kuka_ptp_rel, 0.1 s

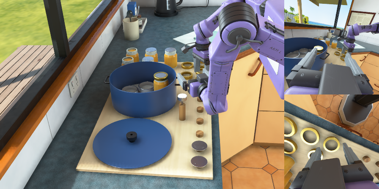R joints 73 84 90 136 -74 -96 -128, 348 -287 58, 0 0 -100, -50 87 0, 72. L joints 127 11 18 129 -93 84 -31, 409 -22 186, 31 -95 0, -95 -31 0, 94. Torso joints 833. Base. Camera 481 1163 817, 9 -85 -51, -100 -7 -6

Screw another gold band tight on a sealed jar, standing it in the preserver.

R: PTP_REL {A1 -0.54, A2 -0.25, A3 -0.55, A4 -0.34, A5 -1.22, A6 0.95, A7 -0.30}
